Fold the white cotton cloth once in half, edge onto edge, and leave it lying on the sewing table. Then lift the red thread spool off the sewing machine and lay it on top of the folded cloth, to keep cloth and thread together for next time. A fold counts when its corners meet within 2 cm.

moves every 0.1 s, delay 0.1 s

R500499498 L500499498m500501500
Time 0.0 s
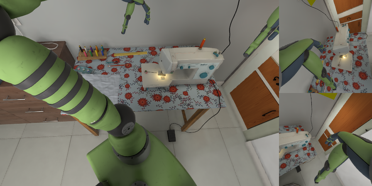C559 R592566335500600500578500562118t515472641i523610644m506610644e569521222 L495591398500600500422500438118t515527641i523390644m506390644e435530298

L497501499t500495502i500506500m500506500
L492504499t500489502i500512500m500512500
L482509500500502500500t500489502i500512500m500512500
L470516501500503501500t500491503i500512500m500512500
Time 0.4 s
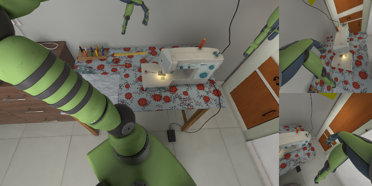C559 R592566335500600500578500562118t515472641i523610644m506610644e569521222 L494591398500600500422500438112t515523643i523396644m506396644e435530298

L458523502500505501500t500490500i500512500m500512500
L449529502500507501500i500512500m500512500
L444532501500509502500t500495498i500512500m500512500
L443533500499510502500t500496500i500512500m500512500
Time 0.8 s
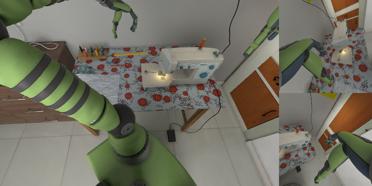C559 R592566335500600500578500562118t515472641i523610644m506610644e569521222 L481599399499600500418499442082t515509644i523412644m506412644e430532297

L443533500499511502500t500493499i500512500m500512500
L443534499499511502500t500490499i500512500m500512500
L443535498500511502500t500493501i500512500m500512500
L443536497500510502500t500491501i500512500m500512500
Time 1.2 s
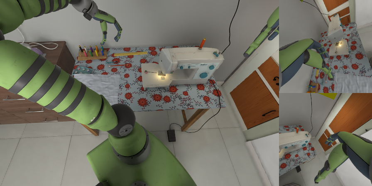C559 R592566335500600500578500562118t515472641i523610644m506610644e569521222 L459612399497600499411497455059t515503644i523429644m506429644e424537299

L443536495500510503500t500488502i500512500m500512500
L444536495499510503500t500488501i500505500m500505500
L444536495499511503500t500488501i500504500m500504500
L445537494499511502500t500488501m500502500
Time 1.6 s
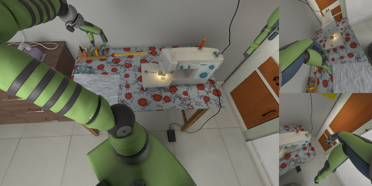C559 R589568333500600500579500562118t515472641i523610644m506610644e565524221 L439626398495600499407495465036t515491646i523441644m506441644e413545301

L445537493500511502500t500488500
L445538492500510502500t500497500i500504499m500502499
L446538492500510503500t500488501i499510497m500505498
L446539492499510503500t500497500i500499500m501500500
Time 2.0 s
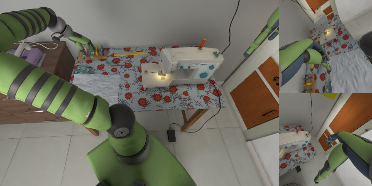C559 R589568333500600500579500562118t515472641i523610644m506610644e565524221 L417641396493600500403493479020t515479647i523444644m506443643e404555304

L447539492499510503500t500491500i499502499m500502500
L447540491499510502500t500502499i500494502m500497501
L448541490500510502500
L449542490500509502500i501497501
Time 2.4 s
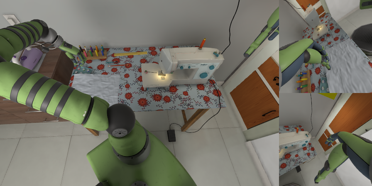C559 R589568333500600500579500562118t515472641i523610644m506610644e566524221 L400653394490600500401490490012t515472647i522446643m506445643e395567306

L450543490500507502500
L451544490
R501500499 L453546490
L455547490
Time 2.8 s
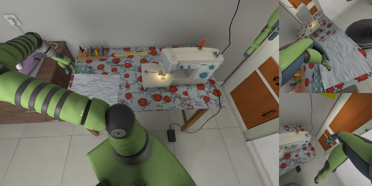C559 R589568333500600500579500562118t515472641i523610644m506610644e566524221 L383668391489599501401489499017t515475647i523443644m506442644e389581308

L461546492
L467542493
L477533495500501501500
L485523496
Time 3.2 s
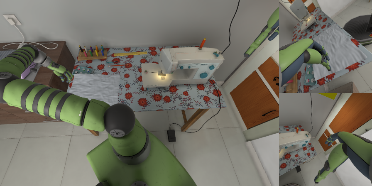C559 R589568333500600500579500562118t515472641i523610644m506610644e566524221 L367686388489599500401489499017t515475647i523443644m506442644e384595310

L492513498
hold
hold
hold
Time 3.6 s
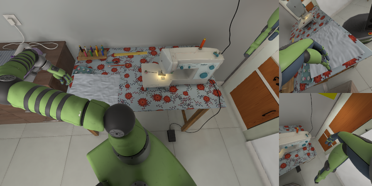C559 R589568333500600500579500562118t515472641i523610644m506610644e566524221 L364691387489599500401489500017t515475647i523443644m506442644e383600311

hold
hold
L501498499
L501497499
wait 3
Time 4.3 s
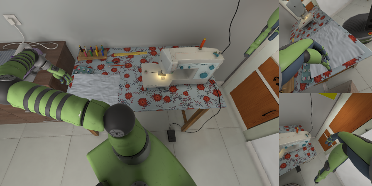C559 R589568333500600500579500562118t515472641i523610644m506610644e566524221 L364691387488599500401488500017t515475647i523443644m506442644e383600311

L501504499
L501511499
L501523499
L501533500e498519508
L501540499
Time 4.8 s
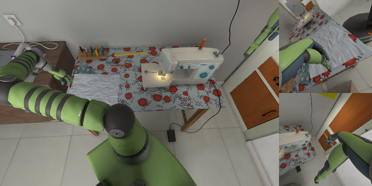C559 R589568333500600500579500562118t515472641i523610644m506610644e566524221 L364694387488599500401488500017t515475647i523443644m506442644e383602312

L501540499
L501535499
L501528500
L500520499
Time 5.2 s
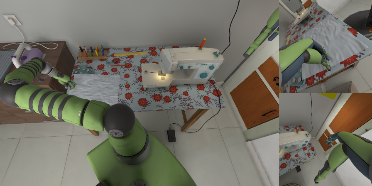C559 R589569333500600500579500562118t515472641i523610644m506610644e566524221 L364709387489599500401489500017t515475647i523443644m506442644e382610314

L501514499
L501509499
L501506500
hold
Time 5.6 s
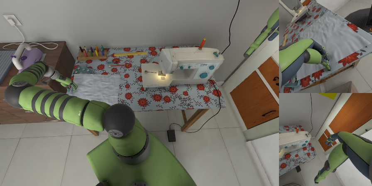C559 R589569333500600500579500562118t515472641i523610644m506610644e566524221 L364714387488599500401488500017t515475647i523443644m506442644e382614315

Lt500497500i500501501m500502501
L501503499t500495500i500503501m500504501
L502503499
L503503499t500495499i500503501m500504500
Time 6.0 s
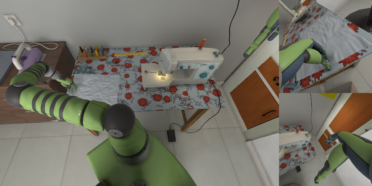C558 R592567335500600500578500562118t515472641i523610644m506610644e569522222 L367713387489599500401489499012t515473646i523447643m506446643e385612315

L503503499i500503501m500504500
L504503499t500495499
L504502498t500495499i500502501m500504500
L503502498t500495499i501502501m500504501
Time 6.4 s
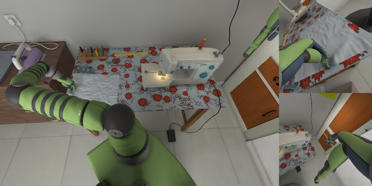C558 R592566335500600500578500562118t515472641i523610644m506610644e569521222 L368713387488599500401488499002t515469646i523452643m506451643e385612315

Lt500495499i501502501
Lt500499500i501503501m500504500
Li500504501m500505500
L501500498t500497500i499500500m500500499
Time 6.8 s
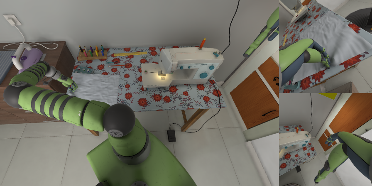C558 R592566335500600500578500562118t515472641i523610644m506610644e569521222 L369713387488599500401488499000t515468646i523456643m506455644e385611315

L500498498t500492500i499501499m500500499
L502491499t501488499i499502498m500501498
L505484499t501488499i499504498m500503499
L509477499t501489499
